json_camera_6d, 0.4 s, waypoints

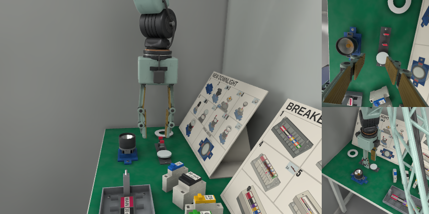R -17 77 805, -3 96 27, 99 -1 12, 64. Base. Camera 399, 1 -96 -27
{"arm": {"position": [-0.017, 0.077, 0.805], "rotation": [-0.115, -0.275, 0.954, 0.993, -0.007, 0.118], "gripper": 0.064}, "base": [0.000, 0.000, 0.000]}

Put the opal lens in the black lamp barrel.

{"arm": {"position": [0.012, 0.120, 0.813], "rotation": [-0.123, -0.279, 0.952, 0.992, -0.020, 0.122], "gripper": 0.061}, "base": [0.000, 0.000, 0.000]}
